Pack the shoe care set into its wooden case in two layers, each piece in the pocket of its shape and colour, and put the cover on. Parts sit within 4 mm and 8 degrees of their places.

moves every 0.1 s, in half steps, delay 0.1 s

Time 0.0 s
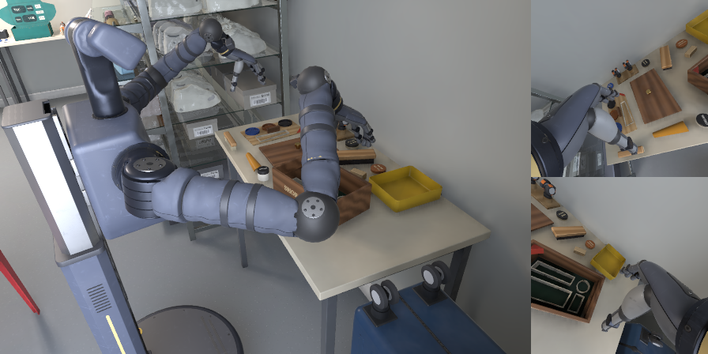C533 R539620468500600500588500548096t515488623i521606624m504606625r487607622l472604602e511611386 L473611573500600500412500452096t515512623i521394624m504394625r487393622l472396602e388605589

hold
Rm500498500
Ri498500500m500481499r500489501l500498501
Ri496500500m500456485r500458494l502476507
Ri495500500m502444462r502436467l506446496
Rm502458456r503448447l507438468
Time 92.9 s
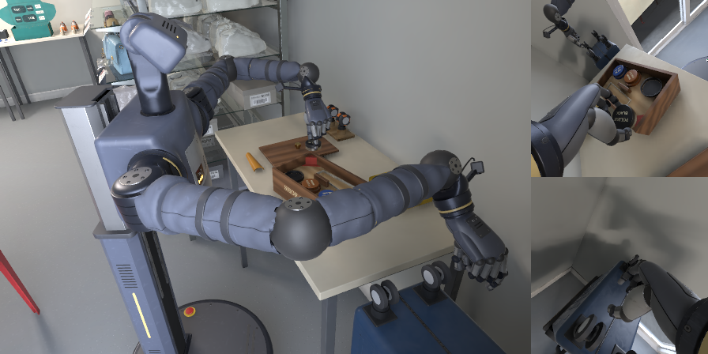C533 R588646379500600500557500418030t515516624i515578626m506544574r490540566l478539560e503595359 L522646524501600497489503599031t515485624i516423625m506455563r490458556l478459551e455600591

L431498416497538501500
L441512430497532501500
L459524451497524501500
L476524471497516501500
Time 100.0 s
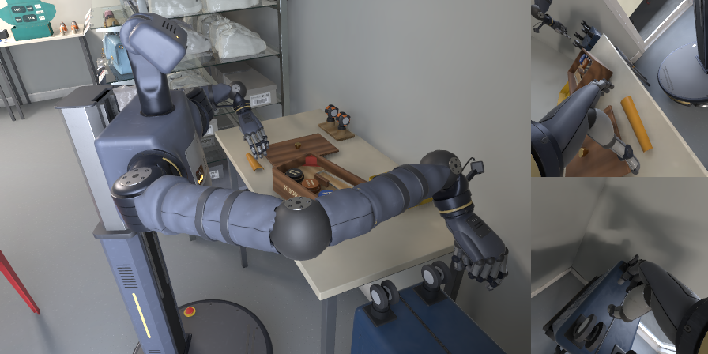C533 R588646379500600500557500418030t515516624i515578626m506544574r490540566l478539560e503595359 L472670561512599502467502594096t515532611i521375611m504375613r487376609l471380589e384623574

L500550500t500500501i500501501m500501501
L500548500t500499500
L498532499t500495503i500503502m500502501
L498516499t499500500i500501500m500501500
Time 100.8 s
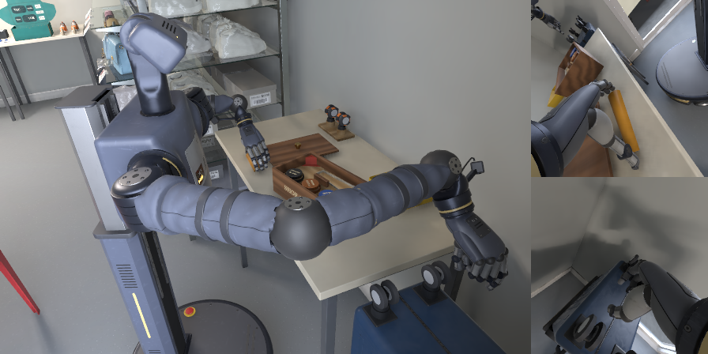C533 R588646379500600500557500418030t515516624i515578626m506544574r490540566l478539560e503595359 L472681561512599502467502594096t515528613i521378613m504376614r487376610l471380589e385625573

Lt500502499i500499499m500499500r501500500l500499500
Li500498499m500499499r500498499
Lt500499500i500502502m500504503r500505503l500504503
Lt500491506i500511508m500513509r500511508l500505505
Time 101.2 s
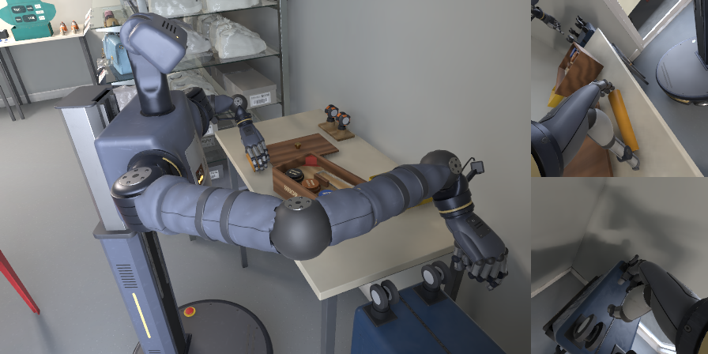C533 R588646379500600500557500418030t515516624i515578626m506544574r490540566l478539560e503595359 L472681561512599502467502594096t515529613i521377613m504377614r487377612l472383592e385625573

Lt500489507i500512508l500506505
Lt500494504i500503502m500506503r500505503l500503502
Lt500500499m500500498l500501500
Lt500498500i500502500
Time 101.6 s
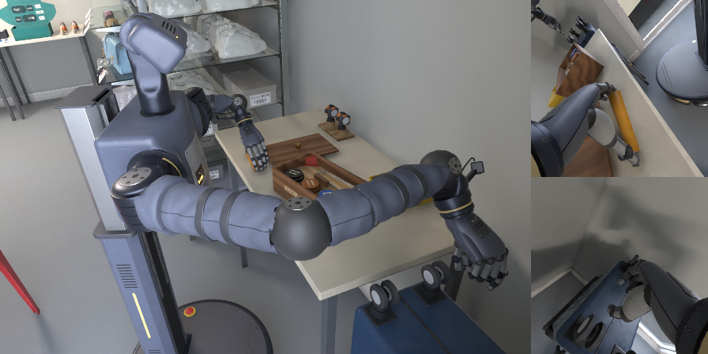C533 R588646379500600500557500418030t515516624i515578626m506544574r490540566l478539560e503595359 L472680561512599502467503594096t515526616i521382617m504383620r488387618l473393600e385625573

Lt500494502i500505502m500502499
hold
Lt499492503i500509504m500507503r500503502l499500500
L500496500t499495502i500510505
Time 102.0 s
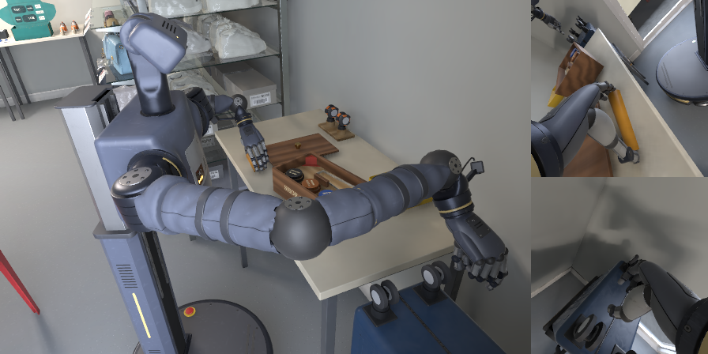C533 R588646379500600500557500418030t515516624i515578626m506544574r490540566l478539560e503595359 L472681561512599502467502594096t516522617i521381616m504381618r487388618l473393601e385625573

L500488500t498496501
L503474499m500508503
L505460497501500498500
L516440490501496496500e505498504
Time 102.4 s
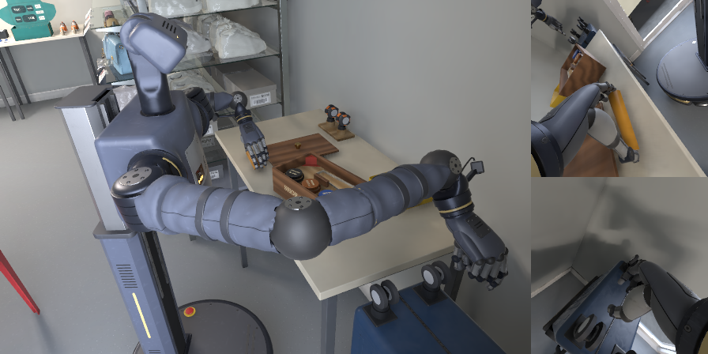C533 R588646379500600500557500418030t515516624i515578626m506544574r490540566l478539560e503595359 L473675561513599502467502594096t516522617i522381617m504382619r488390620l472395602e385624573

L529426482501494496500e517500512
L549426468501494496500
L563434456501492496500
L573448446502492494500
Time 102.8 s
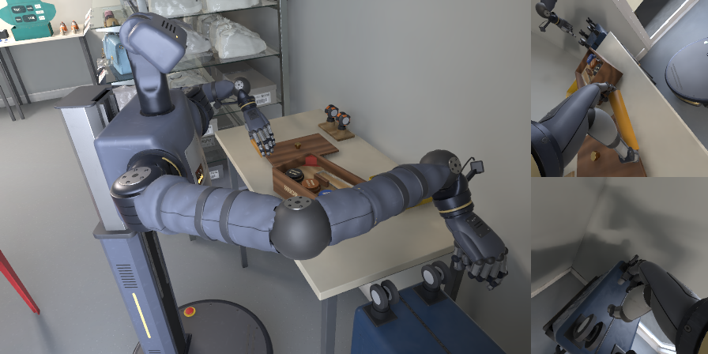C533 R588646379500600500557500418030t515516624i515578626m506544574r490540566l478539560e503595359 L483660554515599504462502593096t516522617i522381617m504382619r488390620l472395602e392622579

L579460440502492494500
L581470434502492494500t497497501i499511505m501508502e592478545
L580480430502492494500
L579488427502492494500
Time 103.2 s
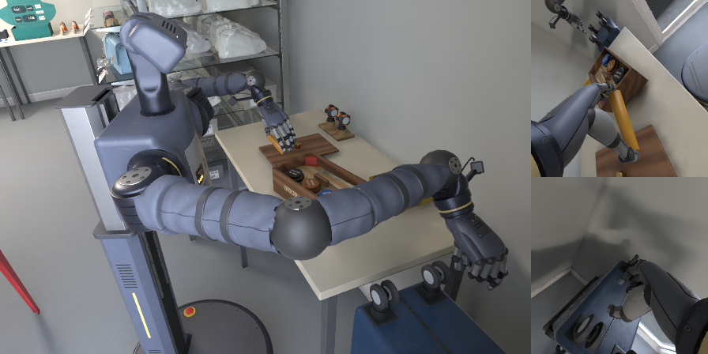C533 R588646379500600500557500418030t515516624i515578626m506544574r490540566l478539560e503595359 L500653540518598507457502590096t515522617i521381617m504382619r487390620l472395602e412616589

L576494424502492494500
L572498421502492494500
L571500418503492492500
L571504418503492492500
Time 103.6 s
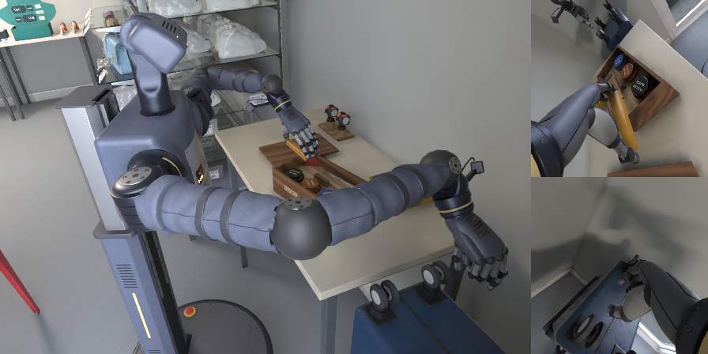C533 R588646379500600500557500418030t515516624i515578626m506544574r490540566l478539560e503595359 L517652523522597510452502588096t515523617i521382617m504382619r487390620l472394601e438606593

L570506416502492494500
L570506416502492494500
L567506419502492494500e621464458
L555506436502494494500
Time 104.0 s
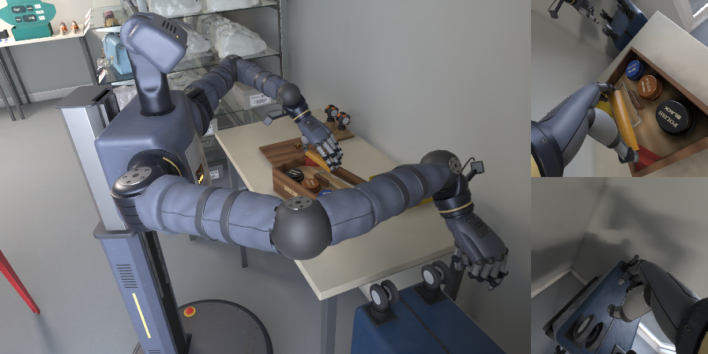C533 R588646379500600500557500418030t515516624i515578626m506544574r490540566l478539560e503595359 L532653505524596513447502585096t515523617i521382617m504382619r487390620l472394601e467598587

L542504457502496494500
L525502477t499497501
L511500491501498498500
L505500497
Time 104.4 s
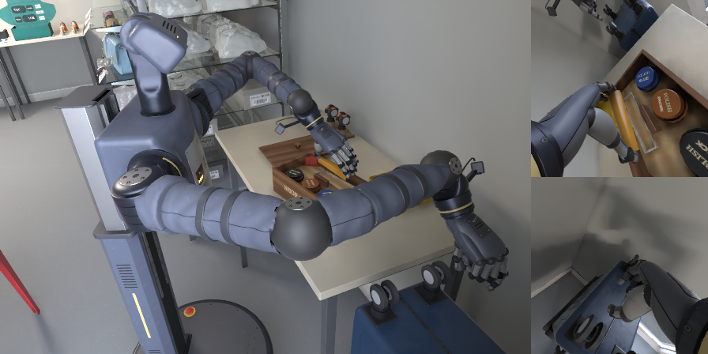C533 R588646379500600500557500418030t515516624i515578626m506544574r490540566l478539560e503595359 L538653498526596514445502583096t515523617i521382617m504382620r487390620l472394601e476596582

hold
hold
hold
L497522503497502501500
L496542505494502504500
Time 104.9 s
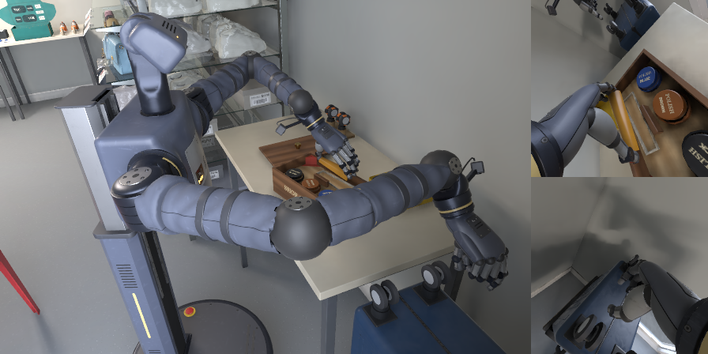C533 R588646379500600500557500418030t515516624i515578626m506544574r490540566l478539560e503595359 L539654498526596514445503583096t515523617i521382617m504382620r487390620l472394601e476597582

L499540504
L499528502497500501500
L500522500
L500518500
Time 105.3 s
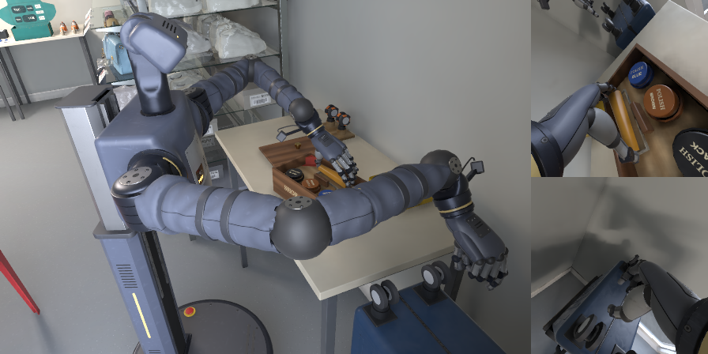C533 R588646379500600500557500418030t515516624i515578626m506544574r490540566l478539560e503595359 L538662499524597511445504584096t515523617i521382617m504382620r487390620l472394601e476600582

L498514499
L498508499
L497504497
L495500496
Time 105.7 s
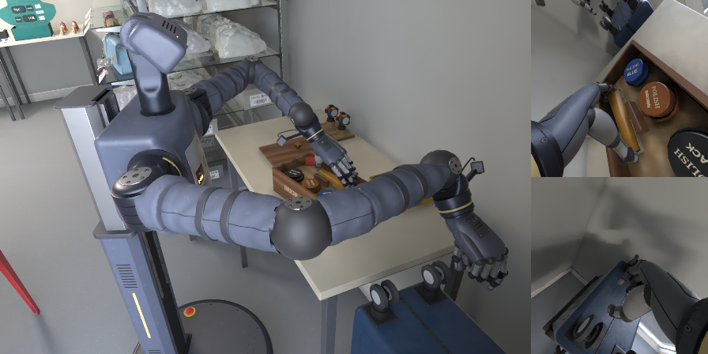C533 R588646379500600500557500418030t515516624i515578626m506544574r490540566l478539560e503595359 L538665498524597511445504584096t515523617i521382618m504382620r487390620l472394601e477601582

hold
Lt500497500
hold
hold
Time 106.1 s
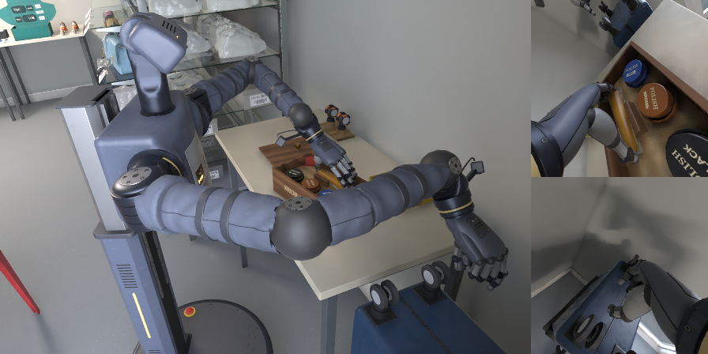C533 R588646379500600500557500418030t515516624i515578626m506544574r490540566l478539560e503595359 L537665498524597511445504584096t515523617i521382618m504382620r487390620l472394601e477601582

Lt499498501i499508503m500506502
Lt500500501i500503501m500502500l500499500
Lt500501500i500499500m500499500r500499500
Lt500502498i500498498m500498498r500497499l500498498
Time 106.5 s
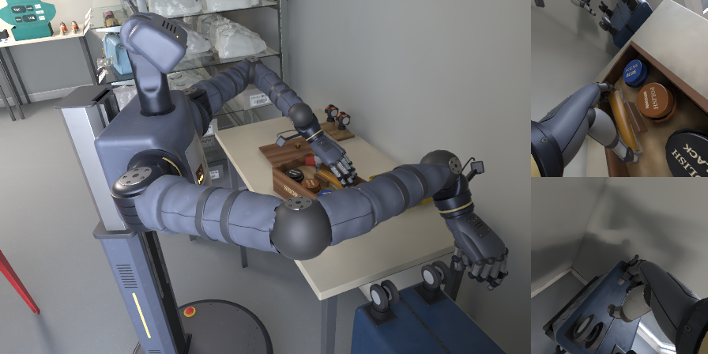C533 R588646379500600500557500418030t515516624i515578626m506544574r490540566l478539560e503595359 L537665498524597511445504584096t515524617i521381617m504382619r487390620l472394601e476601582

Lt501503497i500497497m500497497r500496498l500496497
Lt500504497i500496497m500496497r500495497l500495497
Lt500504497i500496497m500496497r500490493l500490492
Lt499502499i500499499m500498498r500493494l500491492
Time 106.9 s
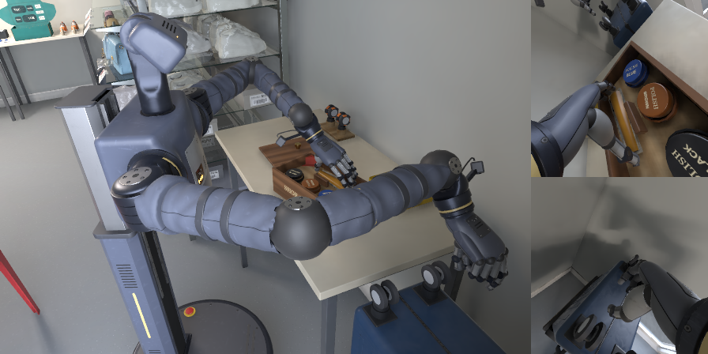C533 R588646379500600500557500418030t515516624i515578626m506544574r490540566l478539560e503595359 L537665498524597511445504584096t516527614i522377614m504378616r487385618l472389598e477601582

Lm500500499r500494495
Li500502501m500501500l499497497
hold
hold
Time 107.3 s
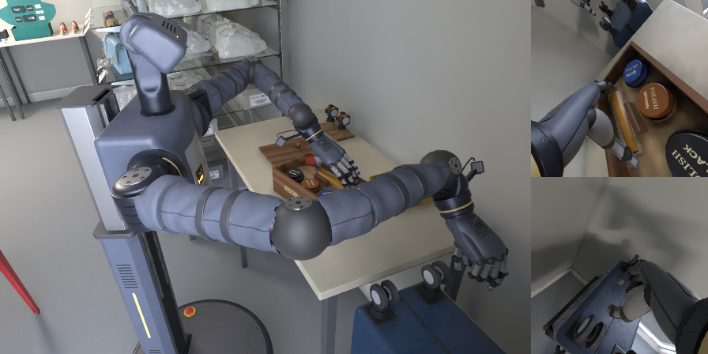C533 R588646379500600500557500418030t515516624i515578626m506544574r490540566l478539560e503595359 L537665498524597511445504584096t515529614i522378614m504377615r487378612l471381590e476601582

L495480496
L491458495
L490442492e493470502
L488438492e493470502
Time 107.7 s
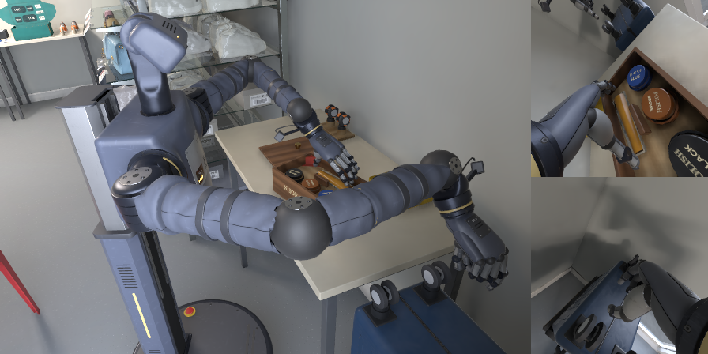C533 R588646379500600500557500418030t515516624i515578626m506544574r490540566l478539560e503595359 L536657497524596511445504584096t515529613i522378614m504377615r487378612l471381590e476597582

L493460496
L498488499
L500500500
hold
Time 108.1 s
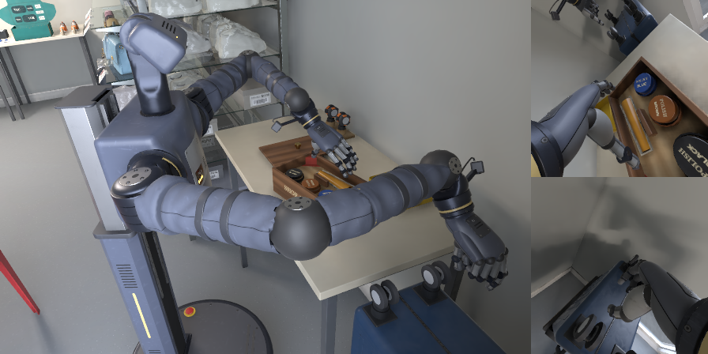C533 R588646379500600500557500418030t515516624i515578626m506544574r490540566l478539560e503595359 L535652496524596511445504584096t515529613i522378614m504377615r487378612l471381590e475596583

hold
Lt500498501i500502502m500501501r500501500
Lt501494505i501507506m501505504r499518504l501508507
Lt502489507i502512508m502511507r500563495l503541516
Lt498486508i502513508m502514509r502576470l507572499
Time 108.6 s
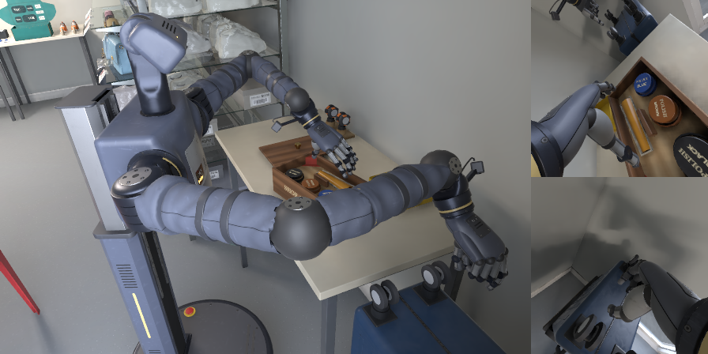C533 R588646379500600500557500418030t515516624i515578626m506544574r490540566l478539560e503595359 L535652496524597511445504584096t516523618i523384619m505382619r486402616l472393600e475596583

Lt501489505i501510505m501512506r503558452l507569466
Lr502523460l504539457
Lt501497501i500503501m500503501l501509470
Lr501501495l501500492
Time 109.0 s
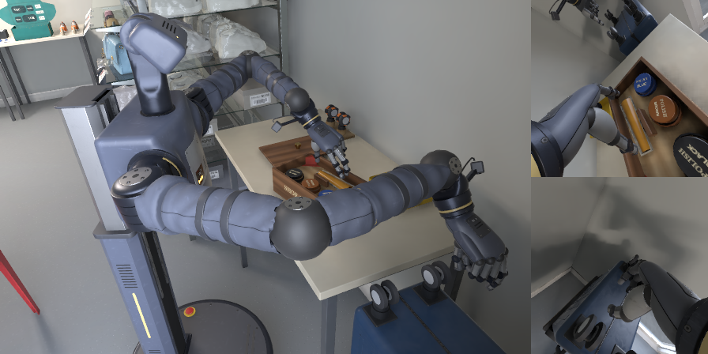C533 R588646379500600500557500418030t515516624i515578626m506544574r490540566l478539560e503595359 L535652496524597511445504584096t516512623i523394624m506394625r489460569l478461564e475596583

Lt499500500r501500498l501500498
L497494508t499488501i500509501m500508500l501500497
L495482528499496502500t499483501i500516501m500513500
L489476553499492504500t500484501m500512500r500500499
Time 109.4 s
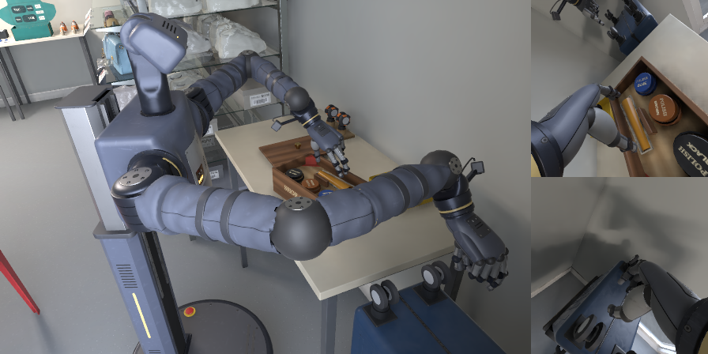C533 R588646379500600500557500418030t515516624i515578626m506544574r490540566l478539560e503595359 L535650499523597511444504583085t515502624i523403625m506401625r490460567l479461561e472596584

L481482582496486505500t500487500i500512500m500512500
L478492600496480507500t500486500i500512500m500512500
L478502606495478509500t500486500i500512500m500512500
L478508606495478509500t500489500i500512500m500512500
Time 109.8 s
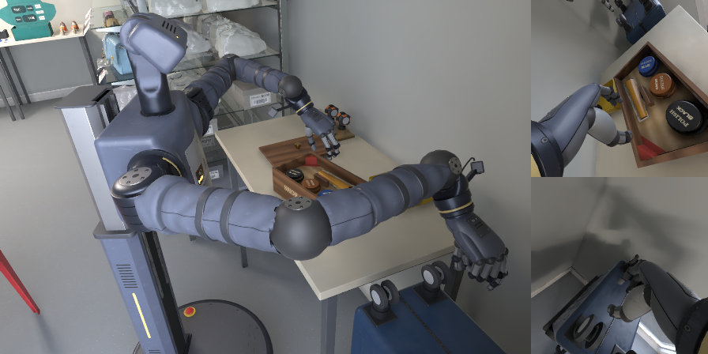C533 R588646379500600500557500418030t515516624i515578626m506544574r490540566l478539560e503595359 L530648519517598510434504575052t515485624i523419625m506416625r490460566l479461560e453601592

L478512606495478509500t500497500i500505500m500512500
L478514604495480509500t500498500i500505500m500505500
L478518604495480509500t500498500m500504500
L478520604493478508500i500503500m501500500l500500499e430530496
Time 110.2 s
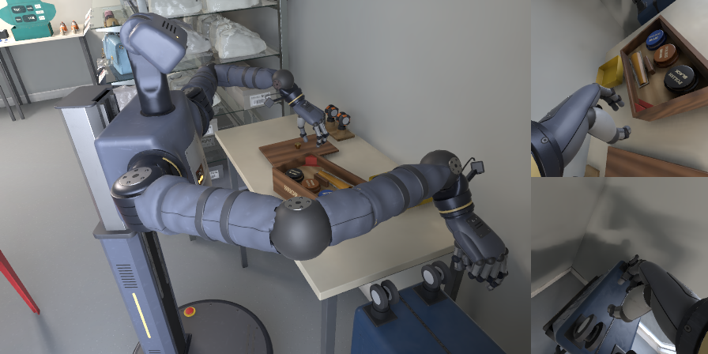C533 R588646379500600500557500418030t515516624i515578626m506544574r490540566l478539560e503595359 L524651542509599508422502563039t515480624i523427625m506426625r490460566l479461560e433608593

L478522606493478508500t500499500i500501500m500501500l500500499e432532495
L478524604494478506500t500498500i500502500m500501500e444524492
L479528603493478508500t500499500i501500500l500500501e452516493
L479526594494480506500t500499500m500501500l500500501e463514492
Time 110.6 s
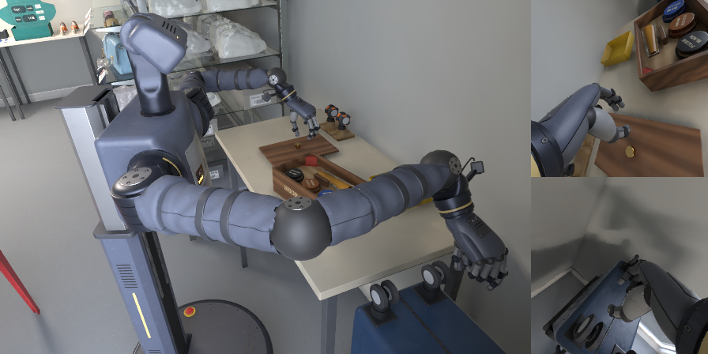C533 R588646379500600500557500418030t515516624i515578626m506544574r490540566l478539560e503595359 L519657565503600503413501549035t515478624i524429625m506427625r490460566l479461559e420613592

L484522575496484505500t500501500i500499500e475510494
L490516549497490503500
L496510526
L499504510500498500500
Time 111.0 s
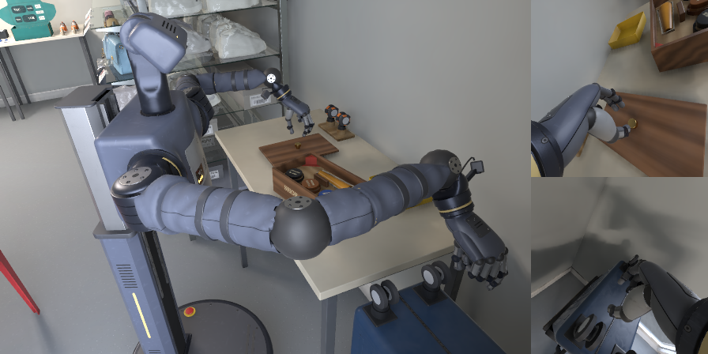C533 R588646379500600500557500418030t515516624i515578626m506544574r490540566l478539560e503595359 L516660577500600500409500542036t515479624i524428625m506427625r490460566l478461560e416615591

L499500502
hold
hold
L498530499
L498560499502498501500
